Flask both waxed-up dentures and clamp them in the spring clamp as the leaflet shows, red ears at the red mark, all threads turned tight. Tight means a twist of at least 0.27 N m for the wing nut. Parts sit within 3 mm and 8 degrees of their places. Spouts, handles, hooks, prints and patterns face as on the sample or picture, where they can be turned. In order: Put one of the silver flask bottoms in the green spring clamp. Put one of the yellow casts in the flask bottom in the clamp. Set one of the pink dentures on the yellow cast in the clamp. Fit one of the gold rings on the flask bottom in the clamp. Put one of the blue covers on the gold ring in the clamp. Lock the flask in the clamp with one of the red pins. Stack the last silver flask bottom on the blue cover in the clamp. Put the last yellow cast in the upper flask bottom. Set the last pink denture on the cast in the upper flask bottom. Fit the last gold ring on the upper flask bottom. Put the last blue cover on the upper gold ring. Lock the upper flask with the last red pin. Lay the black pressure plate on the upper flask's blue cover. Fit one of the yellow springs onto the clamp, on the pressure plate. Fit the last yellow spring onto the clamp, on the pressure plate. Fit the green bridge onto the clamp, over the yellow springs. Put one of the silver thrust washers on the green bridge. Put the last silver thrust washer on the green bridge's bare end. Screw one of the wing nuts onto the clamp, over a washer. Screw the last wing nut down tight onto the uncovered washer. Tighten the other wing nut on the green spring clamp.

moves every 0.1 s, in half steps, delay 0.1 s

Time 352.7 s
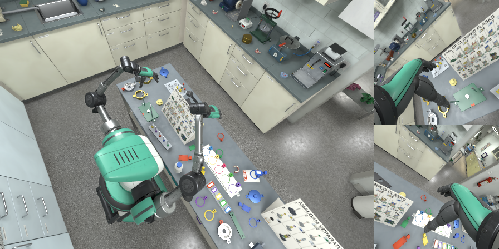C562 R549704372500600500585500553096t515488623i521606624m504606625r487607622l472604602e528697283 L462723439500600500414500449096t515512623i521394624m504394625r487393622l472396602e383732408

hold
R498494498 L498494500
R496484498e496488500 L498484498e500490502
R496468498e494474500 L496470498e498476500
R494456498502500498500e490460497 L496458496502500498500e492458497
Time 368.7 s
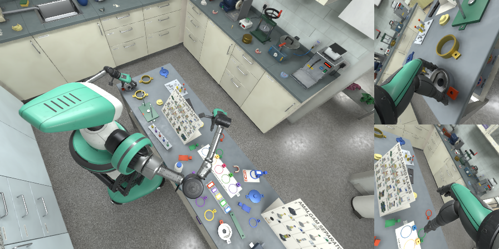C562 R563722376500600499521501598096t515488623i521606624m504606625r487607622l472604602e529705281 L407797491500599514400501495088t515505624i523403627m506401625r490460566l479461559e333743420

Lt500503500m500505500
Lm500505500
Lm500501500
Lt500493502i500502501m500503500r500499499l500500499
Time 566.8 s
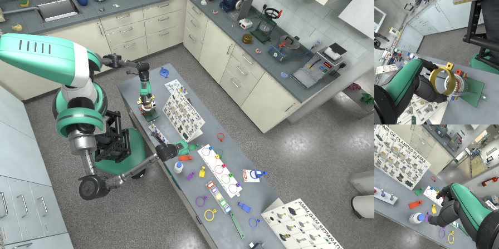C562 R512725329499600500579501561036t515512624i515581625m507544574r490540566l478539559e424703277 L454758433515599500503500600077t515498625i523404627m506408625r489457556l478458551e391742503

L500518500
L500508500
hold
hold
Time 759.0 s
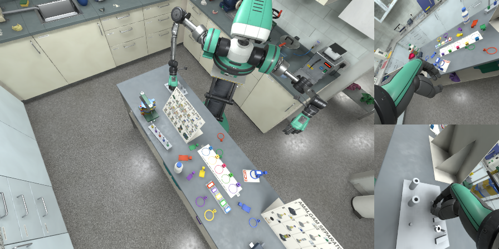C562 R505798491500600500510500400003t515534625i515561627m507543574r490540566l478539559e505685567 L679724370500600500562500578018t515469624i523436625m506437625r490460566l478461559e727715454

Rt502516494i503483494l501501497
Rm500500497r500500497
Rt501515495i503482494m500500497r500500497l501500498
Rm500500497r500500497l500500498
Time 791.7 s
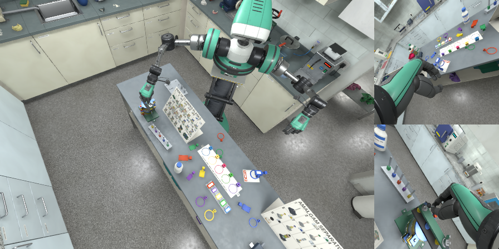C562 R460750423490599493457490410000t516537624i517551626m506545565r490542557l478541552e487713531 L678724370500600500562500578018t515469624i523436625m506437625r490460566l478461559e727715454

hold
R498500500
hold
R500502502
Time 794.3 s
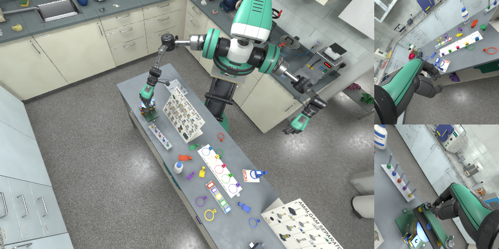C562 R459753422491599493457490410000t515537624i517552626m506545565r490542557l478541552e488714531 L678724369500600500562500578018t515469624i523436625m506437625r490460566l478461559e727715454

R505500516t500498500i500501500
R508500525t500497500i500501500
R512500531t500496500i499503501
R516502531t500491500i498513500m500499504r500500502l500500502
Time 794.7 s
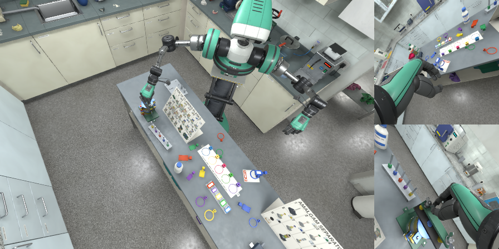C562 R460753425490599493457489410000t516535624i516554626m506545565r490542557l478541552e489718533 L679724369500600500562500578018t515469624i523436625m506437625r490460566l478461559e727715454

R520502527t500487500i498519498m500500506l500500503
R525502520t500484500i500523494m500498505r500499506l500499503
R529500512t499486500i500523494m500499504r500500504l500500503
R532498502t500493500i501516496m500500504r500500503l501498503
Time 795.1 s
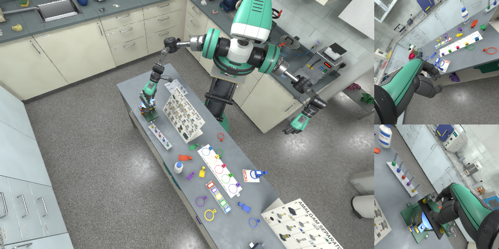C562 R464754431490599493456490411022t515522624i514574625m506544570r490541560l478541555e493725538 L678724370500600500562500578018t515469624i523436625m506437625r490460566l478461559e727715454

R530498496t500499500r500500502l501499503
R525500490t500502500i502497502r500500502l501499503
R517500487i500489504r500500502
R509500483i500488504r500499501
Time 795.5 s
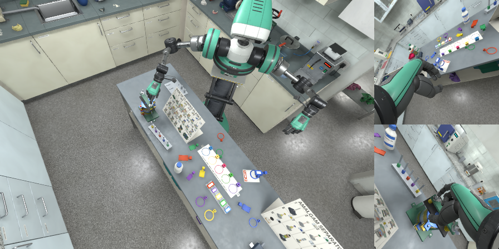C562 R470754430490599493457490410035t515516624i515589621m506544574r490541564l479539559e493726538 L679724370500600500562500578018t515469624i523436625m506437625r490460566l478461559e727715454

R505500482r500499501
R497500482i500496501e487474487
R491500483
R483500485
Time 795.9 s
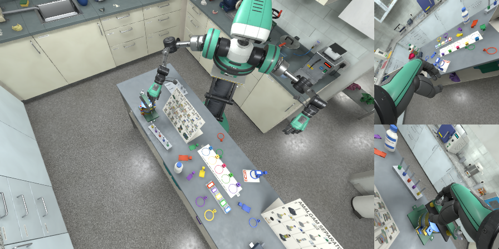C562 R471754427490599493457490410028t515517624i515577625m506544574r490540566l479539560e491722536 L678724370500600500562500578018t515469624i523436625m506437625r490460566l478461559e727715454

R479500489
R476500496
R474498502
R475500510
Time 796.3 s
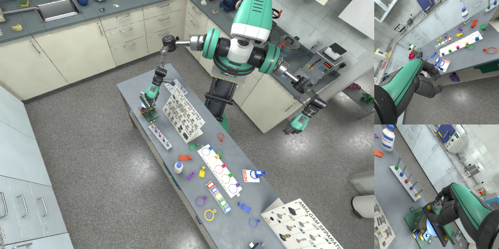C562 R466754424491599493457490410027t515517624i516575625m506544574r490540566l479539560e489718534 L679724370500600500562500578018t515469624i523436625m506437625r490460566l478461559e727715454

R477500515500500500500i499502500
R481500521i499502500
R486500525i498502500
R496502528
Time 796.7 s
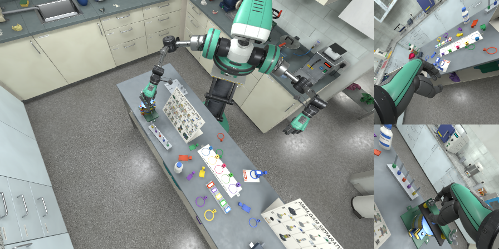C562 R463754427491599493457490410028t515517624i516577626m506544574r490540566l479539560e490720535 L679724369500600500562500578018t515469624i523436625m506437625r490460566l478461559e727715454

R504502528
R512500525i499496500
R517500521i500494499
R523500514i501493499
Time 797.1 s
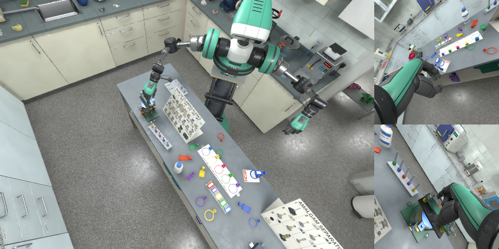C562 R463754432491599493457490410030t515517624i514582626m506544574r490540566l479539560e493726538 L678724369500600500562500578018t515469624i523436625m506437625r490460566l478461559e727715454

R526500506i501492499
R526498498i501493500
R525498492i502494500
R523500485
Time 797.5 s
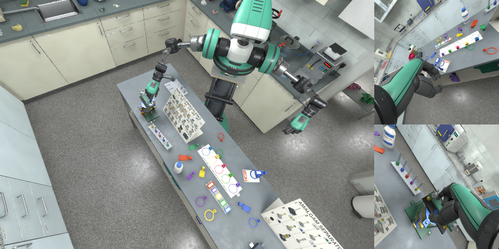C562 R468754433491599493457490411028t515517624i514577625m506544574r490540566l479539560e495727540 L678724370500600500562500578018t515469624i523436625m506437625r490460566l478461559e727715454

R517500479
R508500474i501501500e483472485
R500500474i500503501
R493500478i499504501
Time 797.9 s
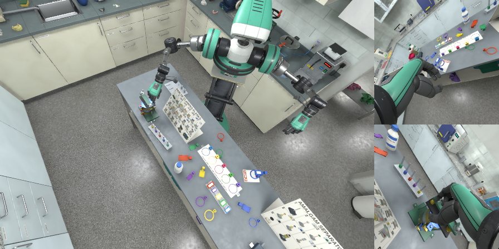C562 R471754429491599493457490410025t515517624i516572625m506544574r490540566l479539560e492724538 L679724370500600500562500578018t515469624i523436625m506437625r490460566l478461559e727715454

R487498481
R481498485
R477500490
R476500496
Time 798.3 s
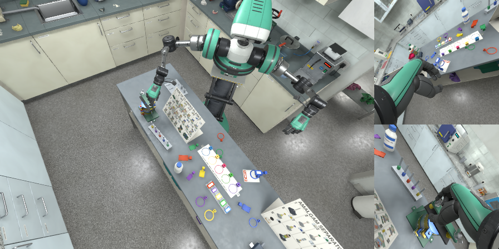C562 R468754425491599494457490410027t515517624i515576626m506544574r490540566l479539560e489718534 L679724370500600500562500578018t515469624i523436625m506437625r490460566l478461559e727715454

R476500502
R477498509
R481500515
R487500521
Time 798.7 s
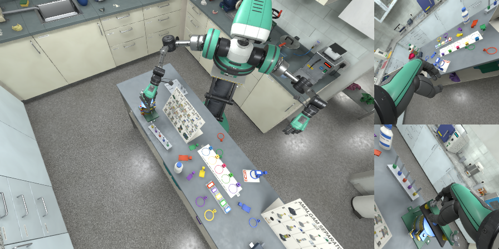C562 R464754425491599493457490410028t515517624i515576626m506544574r490540566l479539560e490719534 L679724369500600500562500578018t515469624i523436625m506437625r490460566l478461559e727715454

R490500525i499500499
R496500528
R502500528
R512500525
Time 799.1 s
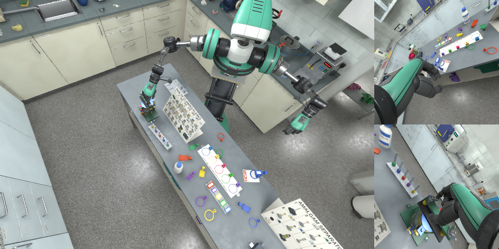C562 R463754430491599493457490410030t515517624i515580625m506544574r490540566l479539560e492724538 L679724369500600500562500578018t515469624i523436625m506437625r490460566l478461559e727715454

R519500519i500494500
R525500514i500493500
R528500506i501492500
R526500498i501492499
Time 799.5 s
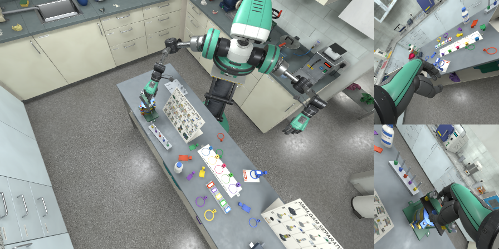C562 R466755433491599493457490410029t515517624i514579625m506544574r490540566l479539560e495727540 L678724369500600500562500578018t515469624i523436625m506437625r490460566l478461559e727715453

R525500490i502494499
R521500483
R515500479
R508500474i500502501e485472485
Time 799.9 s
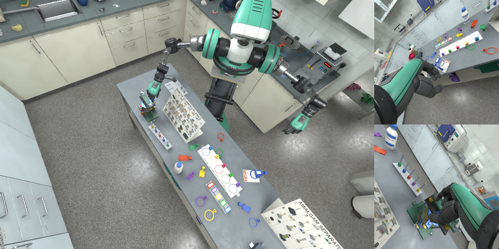C562 R471755431491599493457490410025t515517624i516571624m506544574r490540566l479539560e493726538 L678724370500600500562500578018t515469624i523436625m506437625r490460566l478461559e727715454

R500500476i500503501
R497498486i499504501
hold
R500498500
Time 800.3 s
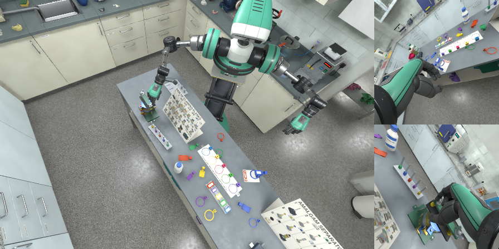C562 R471755427491599494457490410027t515517624i515575625m506544574r490540566l479539560e491722536 L678724369500600500562500578018t515469624i523436625m506437625r490460566l478461559e727715454

Ri500501500
R500500498
R495500492
R487500485
R479500487
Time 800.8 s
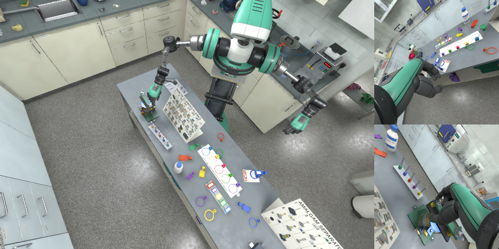C562 R470755426491599493457490410028t515517624i515576626m506544574r490540566l479539560e490720535 L679724370500600500562500578018t515469624i523436625m506437625r490460566l478461559e727715454

R477498490
R476498498
R476498504
R479500511
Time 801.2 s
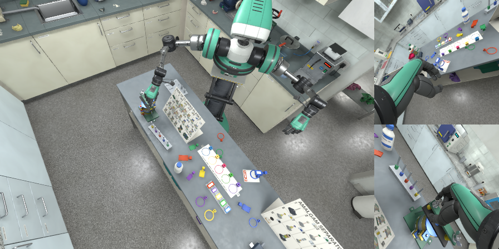C562 R466755425491599493457490410028t515517624i515576626m506544574r490540566l479539560e489718534 L678724369500600500562500578018t515469624i523436625m506437625r490460566l478461559e727715454

R483500517
R487500521
R490502525
R498502528
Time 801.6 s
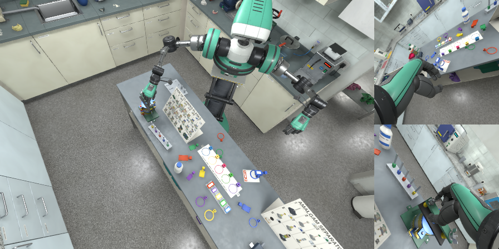C562 R463755427491599493457490410028t515517624i516578626m506544574r490540566l479539560e491721535 L679724369500600500562500578018t515469624i523436625m506437625r490460566l478461559e727715454

R504502528i499496499
R513500523
R519500519i500493499
R525500512i500493500
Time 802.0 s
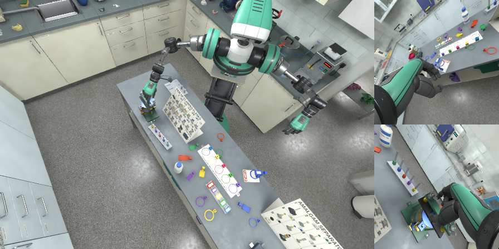C562 R464755432491599493457490410030t515517624i514580625m506544574r490540566l479539560e494726540 L678724369500600500562500578018t515469624i523436625m506437625r490460566l478461559e727715454

R528500504i501493500
R526498496i501493500
R525500490
R521500483i501496500
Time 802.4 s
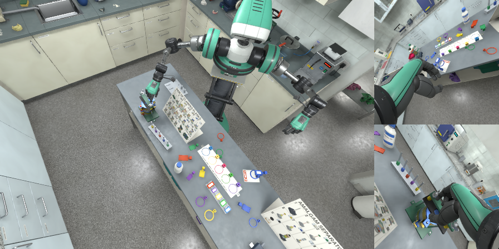C562 R468755433491599493457490410027t515517624i514575625m506544574r490540566l479539560e495727540 L678724370500600500562500578018t515469624i523436625m506437625r490460566l478461559e727715454

R515500479i501499500
R506498474i501502500e483472483
R498500474i500504500e481468483
R489500477i500504500
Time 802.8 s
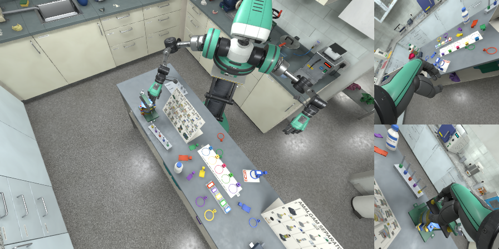C562 R471755428491599493457490410026t515517624i516572625m506544574r490540566l479539560e491722536 L679724370500600500562500578018t515469624i523436625m506437625r490460566l478461559e727715454

R485500481
R479498487
R476498492
R476498500
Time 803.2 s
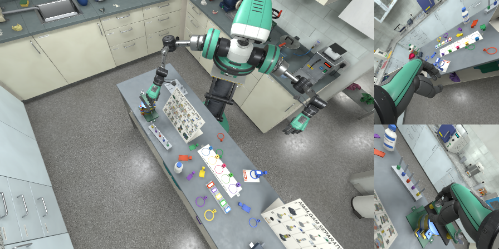C562 R468755425491599494457490410027t515517624i515575625m506544574r490540566l479539560e489718534 L678724370500600500562500578018t515469624i523436625m506437625r490460566l478461559e727715454

R476500504
R479500511
R483500517
R488500523i499501500
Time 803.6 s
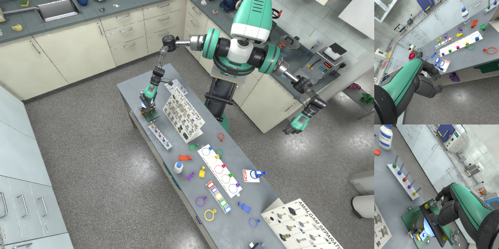C562 R464755425491599493457490410027t515517624i516576625m506544574r490540566l479539560e489719534 L679724370500600500562500578018t515469624i523436625m506437625r490460566l478461559e727715454

R492500526
R498500528i498498500
R504500526
R511500521i499494500
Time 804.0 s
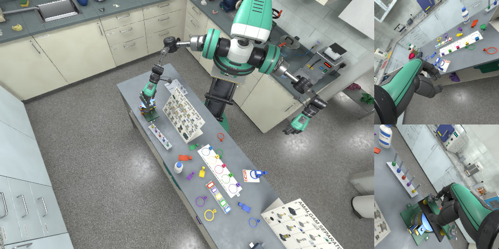C562 R463755430491599493457490410030t515517624i515581625m506544574r490540566l479539560e492723537 L679724369500600500562500578018t515469624i523436625m506437625r490460566l478461559e727715454

R511500513i500493500
Ri501492500
R504500502
Ri501493499
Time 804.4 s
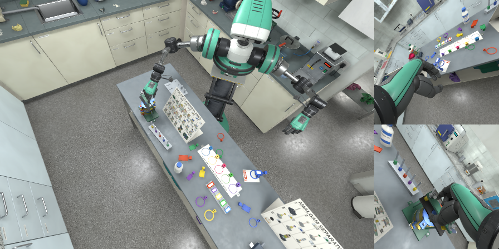C562 R464755432491599493457490410029t515517624i514578626m506544574r490540566l479539560e494726539 L678724369500600500562500578018t515469624i523436625m506437625r490460566l478461559e727715454

hold
Ri501494499
hold
Ri501496500
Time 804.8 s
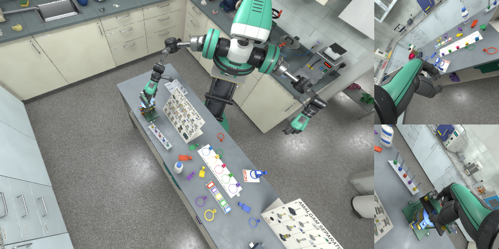C562 R464755433491599493457490410027t515517624i514575625m506544574r490540566l479539560e494726539 L678724369500600500562500578018t515469624i523436625m506437625r490460566l478461559e727715454

hold
Ri501496500
Ri501497500
R502488500
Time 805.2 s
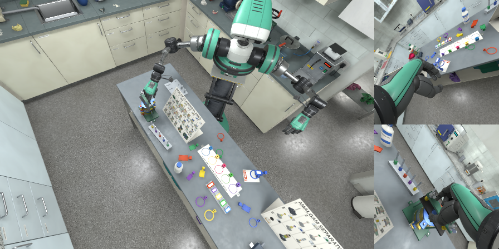C562 R464755433491599493457490410027t515517624i515575625m506544574r490540566l479539560e494726539 L678724369500600500562500578018t515469624i523436625m506437625r490460566l478461559e727715454

R502472500500498500500i501497500
R502462498500484500500t500506500i500493500
R500466496500462498500t500511500i500489500
R499478490504440496500t500512500i500495500
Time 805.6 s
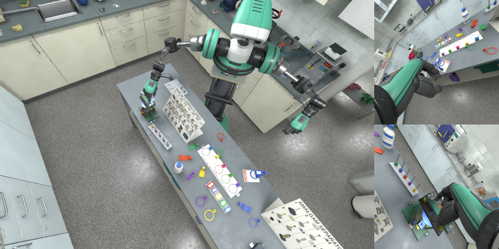C562 R465750432492599493464490407022t515520625i515570626m506544574r490540566l479539560e493724538 L678724370500600500562500578018t515469624i523436625m506437625r490460566l478461559e727715454

R497490484506420496500t500505500i500495500
R495494482504426498500t500504500i500497500
R495496488500450498500t500502499i500495499l500500499e482452475
R498498494500470498500t500501500i500499500l500500499
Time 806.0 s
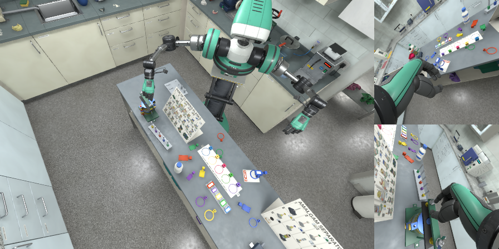C562 R464748429497600494512494401010t515529625i515564626m506544574r490540566l479539560e488714533 L678724370500600500562500578018t515469624i523436625m506437625r490460566l478461559e727715454

R500498496500478500500t500501500l501500500
R500498496500478500500l500500501e489452485
R498498496502480500500e491452485
R494498498502480500500
